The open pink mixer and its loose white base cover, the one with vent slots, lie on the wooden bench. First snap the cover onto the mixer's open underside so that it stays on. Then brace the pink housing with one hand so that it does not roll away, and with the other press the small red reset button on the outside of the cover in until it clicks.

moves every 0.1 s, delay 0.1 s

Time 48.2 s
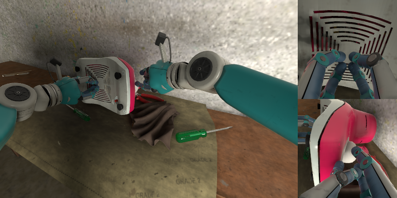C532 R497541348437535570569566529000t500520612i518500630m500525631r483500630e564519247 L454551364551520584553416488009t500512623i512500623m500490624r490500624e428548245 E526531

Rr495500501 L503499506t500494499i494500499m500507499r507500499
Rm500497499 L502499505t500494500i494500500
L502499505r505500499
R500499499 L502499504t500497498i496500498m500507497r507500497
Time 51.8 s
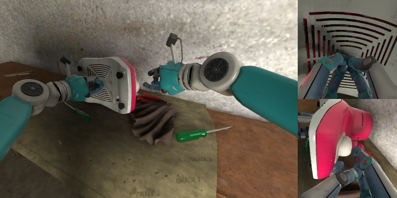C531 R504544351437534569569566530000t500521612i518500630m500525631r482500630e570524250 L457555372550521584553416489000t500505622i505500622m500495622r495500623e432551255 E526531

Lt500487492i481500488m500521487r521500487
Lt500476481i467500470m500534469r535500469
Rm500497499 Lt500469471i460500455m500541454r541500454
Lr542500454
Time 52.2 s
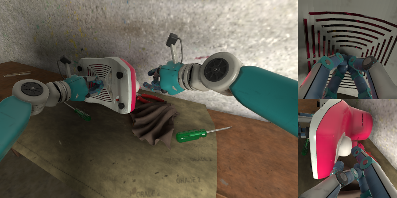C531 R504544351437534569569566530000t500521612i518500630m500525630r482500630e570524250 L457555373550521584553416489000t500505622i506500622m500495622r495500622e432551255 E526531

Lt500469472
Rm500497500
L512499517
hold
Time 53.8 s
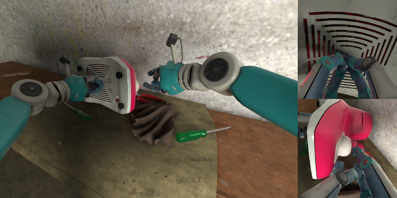C531 R504544351437534569569566530000t500521612i518500630m500525631r482500630e570523250 L457555372550521584553416489000t500504622i505500622m500495622r495500622e432551255 E526531

Rm500497499 L501499502
L500499500
L499499498m500541454r541500455
L496499494t500475479i465500465m500536464r537500464
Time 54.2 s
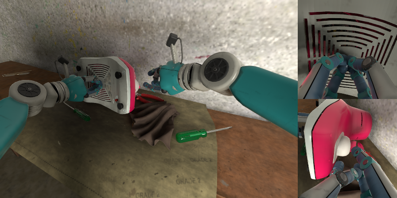C532 R503541348437534570569566529000t500521612i518500630m500524630r482500630e568520246 L456552368551520583553416488000t500504622i505500622m500495623r495500623e429548250 E526531

L493498489t500494492i486500487m500514486r515500486
Rm500497500 L487495491500502500500t500515500i512500499m500487499r488500499
L480491497500504499500t500519501i519500501m500480500r481500500
L476489502499505499500t500518502i518500502
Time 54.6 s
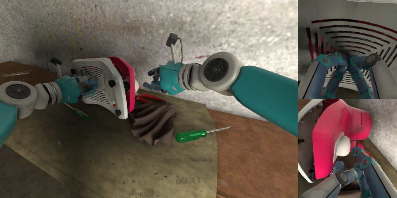C532 R503541348437534570569566529000t500521612i518500630m500525631r482500630e568520246 L452551365553520582553416487005t500510621i509500621m500492621r491500621e427548248 E526531

L476488505499507499500t500512502m500487502
L476487508499507499500t500505501i507500501
L476487509499505499500t500501500i505500501
L477488512500503499500t500499500i504500501
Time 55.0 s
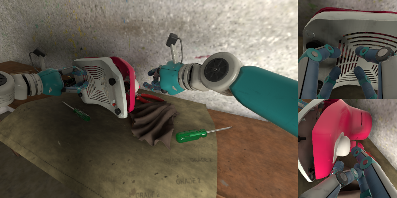C532 R503541348437534570569566529000t500521612i518500630m500525631r482500630e568520246 L441545367561521577550415483036t500526623i523500623m500476623r476500623e415546253 E526531

L480489515
L483490514
L488493510
L492496506
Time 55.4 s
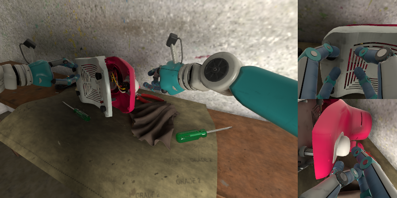C532 R503541348437534570569566529000t500521612i518500630m500525631r482500630e568520245 L433541374562520576549415482035t500524623i526500623m500476623r476500623e408542261 E526531

Li501500500
Li499500500
Rm500497499 Li498500500
hold
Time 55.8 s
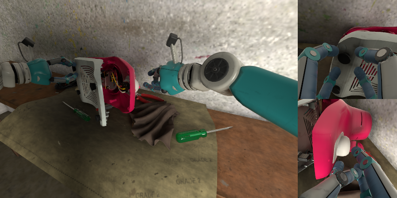C532 R503541348437534570569566529000t500521612i518500630m500525631r482500630e568520245 L432540374562520576549415482035t500524623i526500623m500476623r476500623e407542262 E526531

Rt500501499
Rm500497499
L501500499t500501500
hold
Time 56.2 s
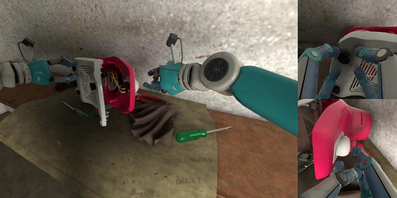C532 R503541348437534570569566529000t500521612i518500630m500524630r482500630e568520245 L432541374562520576549415482035t500524623i525500623m500476623r476500623e408542262 E526531

Rm500497500
hold
hold
Rt500502499 L500499501500503499500t500499500m500501500r501500500
L500499502501506498500
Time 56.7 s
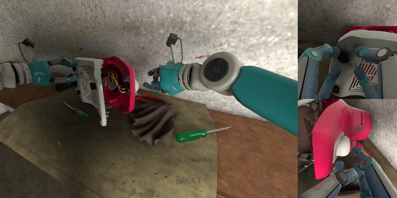C532 R503541348437534570569566529000t500520612i518500630m500525631r482500630e568520245 L432541374563520575549414482036t500525623i524500623m500476623r476500623e408542262 E526531

L499499503502508497500
Rt500501499 L499499504502510496500
Rt500500499 L499499505502511495500
L499499505502510495500t500496500i495500500m500504500r504500500
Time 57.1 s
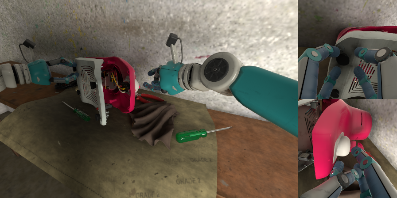C532 R503541348437534570569566529000t500521612i518500630m500525631r482500630e568520246 L432541376573514567541413474034t500524623i524500623m500476623r476500623e406540267 E526531

Rm500497499 L499499503502508496500t500495500i494500500r505500500
Rt500502499 L499498502501506497500t500495500m500504500r505500500
Rt500502498m500497499 L500498501t500495500i494500500m500505500r505500500
L501499500500501500500t500495500i494500499r505500500
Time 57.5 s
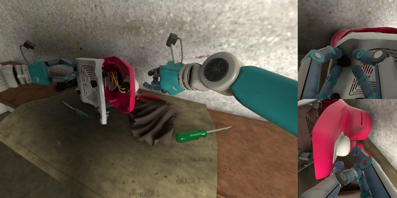C532 R503541348437534570569566529000t500520612i518500630m500524630r482500630e568520245 L432540377581508558533411467025t500519623i520500624m500480623r481500623e406538274 E526531

Rt500501499 L501499500t500495500i496500499m500505500r505500500
Rt500501499 L501499500t500495500i499500499m500505500r505500500
Rt500502499 Lt500495500m500505500r506500500
Lt500500499m500499500r506500500
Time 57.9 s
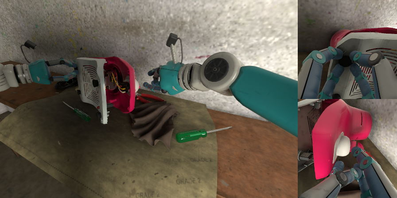C532 R503541348437534570569566529000t500521612i518500630m500524630r482500630e568520245 L432540377581508558533411467017t500514624i519500624m500484624r486500623e406537275 E526531

Lt500501499m500499499r506500499
Rt500501499 Lt500491496i488500495m500512495r510500495
Rt500500499 Lt500478488i470500482m500530482r527500480
Lt500469478i458500465m500541465r537500463
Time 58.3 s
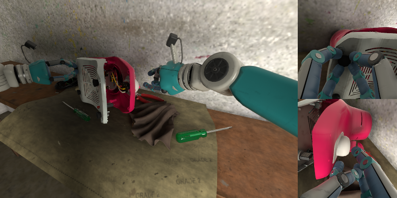C532 R503541348437534570569566529000t500521612i518500630m500524630r482500630e568520245 L433541377581509558533411467014t500513623i519500624m500485623r490500623e406537275 E526531

Rt500501499 Lt500469474i456500459m500542459r539500458
Lr538500460
Lt500471475m500541460r536500462
Rm500496500 Lt500472476i457500461r536500463
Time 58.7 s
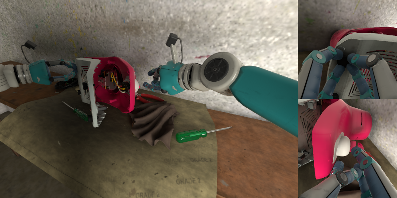C532 R503541348437534570569566529000t500521612i518500630m500524630r482500630e568520245 L433541377581509558533411468011t500509622i518500623m500485622r492500621e406537274 E526531

Li457500460
hold
Rm500497499
L500497500
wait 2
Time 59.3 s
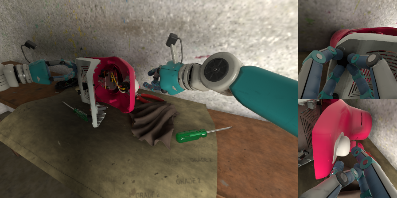C532 R503541348437534570569566529000t500520612i518500630m500524630r482500630e568520245 L433540377581509558533411468011t500509622i518500623m500485622r492500621e406537275 E526531

Rm500497500 Li457499459r536499464
hold
L500497499500498500500
L500494496499496500500i457499459r535499465
L500493493498493501500
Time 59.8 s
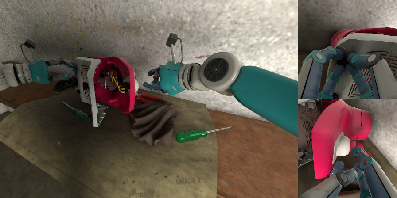C532 R503541348437535570569566529000t500521612i518500630m500525631r482500630e568520245 L432540377579510560535411469011t500509622i518500623m500485622r492500621e406538273 E526531

L500493492497490501500
L500494493496488501500i457499460m501542460r535499465
L501495495496487502500i457499460m501542460r535499465
L501496496496487502500i457499459r535499465
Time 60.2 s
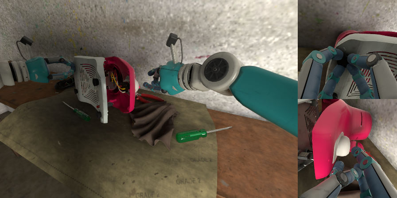C532 R503541348437534570569566529000t500521612i518500630m500525631r482500630e568520245 L432538375569515571541411479011t500509622i518500623m500485622r492500621e406540266 E526531

L501496496496488502500i457499459m501542459r535498465
L500496496497490501500i457499459m501542459r535498465
L500496497497492500500i457498459m501542459r535498466
L500498498498495500500i457498459m501542459r535498466
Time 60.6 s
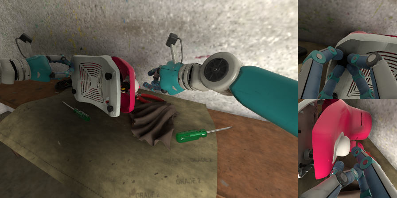C532 R503541348437534570569566529000t500521612i518500630m500525631r482500630e568520245 L432538373555521580546412491011t500509622i518500623m500485622r492500621e407543259 E526531

L500498499i457498459m501542459r535498466
Li457498459m501542459r535498466
Li457498459m501542459r535498466
Li457498459m501542459r535498467
Rm500497499 L501499500499499498500i457498459m501542459r535498467
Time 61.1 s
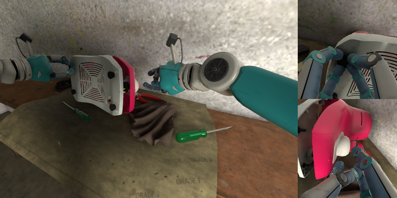C532 R503541348437534570569566529000t500521612i518500630m500525631r482500630e568520245 L432538373553522582547412493011t500509622i518500623m500485622r492500621e408543258 E526531

L503502501499499496500i457498459m501542459r535498467
L505504503499500496500i457498459m501542459r535498467
Rm500497499 L505504504i457498459m501542459r535498467
L505502505i457498459m501542459r535497468
